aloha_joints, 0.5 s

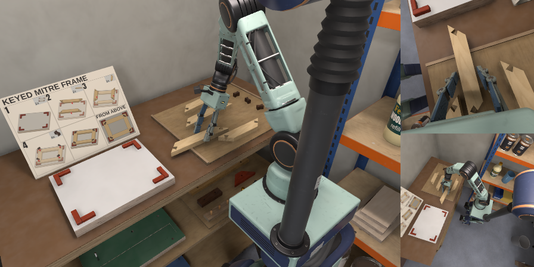R joints -3 34 -25 111 47 56 39, 470 -25 47, 2 41 -91, 100 -3 1, 56. Torso joints 357. Base. Camera -281 518 732, 65 -46 -60, -60 -80 -4
[-0.048, 0.596, -0.444, 1.940, 0.812, 0.975, 0.680, 0.41, 0.357, 0.000, 0.000, 0.000]

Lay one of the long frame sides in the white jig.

[-0.041, 0.606, -0.434, 1.950, 0.829, 0.953, 0.658, 0.26, 0.357, 0.000, 0.000, 0.000]
